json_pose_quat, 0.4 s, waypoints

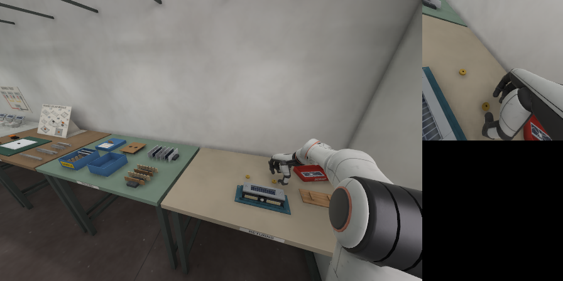R 691 -94 37, 3 1 -100, 95 31 4, 29, tips 22 29 160, 24 97 157, 9 62 106, -14 57 94, -31 56 84. Base. Camera 32 170 576, 88 14 -45, 15 -99 0
{"arm": {"position": [0.691, -0.094, 0.037], "rotation": [0.009, 0.589, 0.808, 0.016], "gripper": 0.029, "thumb": [0.022, 0.029, 0.160], "index": [0.024, 0.097, 0.157], "middle": [0.009, 0.062, 0.106], "ring": [-0.014, 0.057, 0.094], "little": [-0.031, 0.056, 0.084]}, "base": [0.000, 0.000, 0.000]}

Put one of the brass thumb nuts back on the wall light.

{"arm": {"position": [0.689, -0.094, 0.027], "rotation": [0.012, 0.589, 0.808, 0.017], "gripper": 0.023, "thumb": [0.023, 0.034, 0.155], "index": [0.024, 0.094, 0.157], "little": [-0.030, 0.055, 0.083]}}
